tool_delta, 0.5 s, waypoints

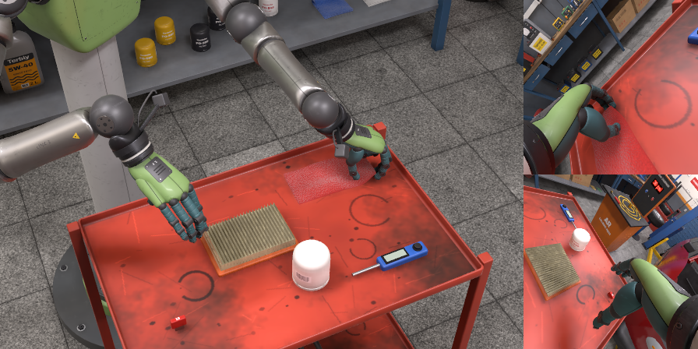R -180 1084 943, 0 100 0, 81 0 -59, 96, tips 15 -12 123, 21 106 124, 4 106 125, -13 107 122, -28 104 102. L 200 1260 1204, 1 100 0, -98 1 -19, 30, tips 14 -25 124, 24 -70 125, 7 -70 125, -10 -40 66, -21 -39 60. Camera 1275, -2 72 69, 100 2 0

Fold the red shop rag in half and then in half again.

R500500500 L499508503500500500486t501494500i500509500m500510500r500500499l500500500
